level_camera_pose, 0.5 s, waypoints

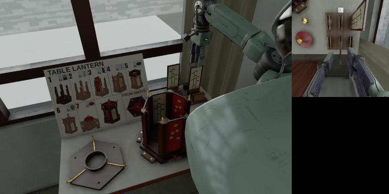R 225 448 834, 0 100 0, -29 0 96, 35. Base. Camera 653, -3 62 79, 100 4 0
R556612458500600500471500596035 B500500500

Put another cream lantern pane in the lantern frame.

R556632459500600500472500596020
